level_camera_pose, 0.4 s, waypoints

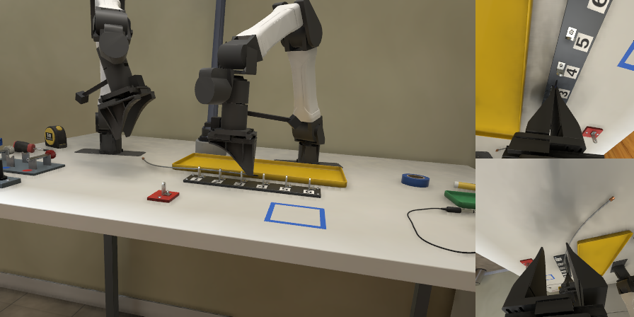R -271 118 796, 34 94 -7, 25 -1 97, 40. L 38 176 729, -1 100 0, -17 0 -99, 2. Camera 210, 1 20 98, 100 -5 0
R432529449534594493525499597040 L509544432499600500483500401002

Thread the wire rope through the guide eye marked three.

R432529449534594492525499597040 L510544432501600500481500402002
